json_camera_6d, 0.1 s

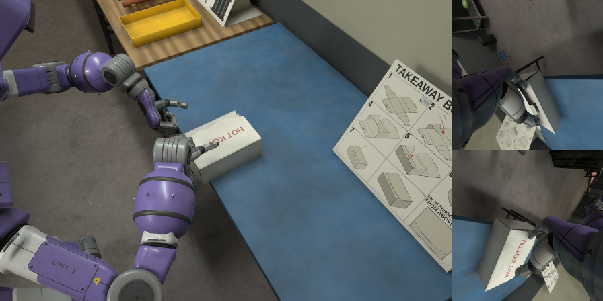R -65 -9 1024, 63 -22 75, -75 10 66, 51, tips 15 2 124, 15 93 125, 7 43 74, -10 40 66. L -126 -84 1110, 90 14 42, 7 -98 18, 50, tips 15 -2 124, 15 -91 126, 6 -43 74, -10 -40 66. Base. Camera 867, -7 -66 -75
{"right": {"position": [-0.065, -0.009, 1.024], "rotation": [0.217, 0.971, 0.101, -0.748, 0.099, 0.656], "gripper": 0.051, "thumb": [0.015, 0.002, 0.124], "index": [0.015, 0.093, 0.125], "middle": [0.007, 0.043, 0.074], "ring": [-0.010, 0.040, 0.066]}, "left": {"position": [-0.126, -0.084, 1.110], "rotation": [-0.433, 0.135, 0.891, 0.065, -0.981, 0.180], "gripper": 0.050, "thumb": [0.015, -0.002, 0.124], "index": [0.015, -0.091, 0.126], "middle": [0.006, -0.043, 0.074], "ring": [-0.010, -0.040, 0.066]}, "base": [0.000, 0.000, 0.000]}

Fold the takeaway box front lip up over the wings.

{"right": {"position": [-0.065, -0.007, 1.026], "rotation": [0.217, 0.971, 0.100, -0.748, 0.100, 0.656], "gripper": 0.052, "thumb": [0.015, 0.002, 0.124], "index": [0.015, 0.094, 0.125], "middle": [0.007, 0.043, 0.074], "ring": [-0.010, 0.040, 0.066]}, "left": {"position": [-0.125, -0.083, 1.112], "rotation": [-0.435, 0.131, 0.891, 0.065, -0.982, 0.176], "gripper": 0.052, "thumb": [0.015, -0.001, 0.125], "index": [0.016, -0.094, 0.126], "middle": [0.006, -0.043, 0.074], "ring": [-0.010, -0.040, 0.065]}, "base": [0.000, 0.000, 0.000]}
